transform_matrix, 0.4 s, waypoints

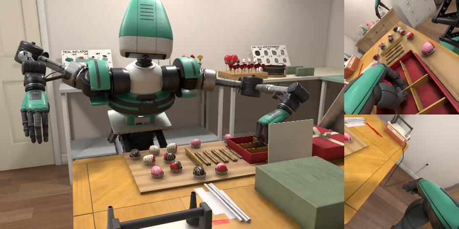R 427 -415 134, 0 0 -100, 100 0 0, 96, tips 15 -12 123, 21 106 124, 4 106 125, -13 107 122, -28 104 102. L 544 338 38, 2 -9 -100, 4 99 -9, 0, tips 15 -40 124, 23 -53 125, 6 -53 125, -10 -43 56, -22 -42 51. Base. Camera 1442 -349 435, -91 33 -25, 34 94 -1
right matrix: 0.002 1.000 -0.001 0.427 1.000 -0.002 0.000 -0.415 0.000 -0.001 -1.000 0.134; gripper: 0.096; thumb: 0.015 -0.012 0.123; index: 0.021 0.106 0.124; middle: 0.004 0.106 0.125; ring: -0.013 0.107 0.122; little: -0.028 0.104 0.102
left matrix: -0.999 0.042 0.016 0.544 0.041 0.995 -0.092 0.338 -0.020 -0.091 -0.996 0.038; gripper: 0.000; thumb: 0.015 -0.040 0.124; index: 0.023 -0.053 0.125; middle: 0.006 -0.053 0.125; ring: -0.010 -0.043 0.056; little: -0.022 -0.042 0.051
base: 0.000 0.000 0.000

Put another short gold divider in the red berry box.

left matrix: -0.999 0.042 0.017 0.544 0.040 0.995 -0.090 0.338 -0.021 -0.090 -0.996 0.035; thumb: 0.016 -0.048 0.121; index: 0.022 -0.049 0.124; middle: 0.005 -0.049 0.123; little: -0.021 -0.041 0.051
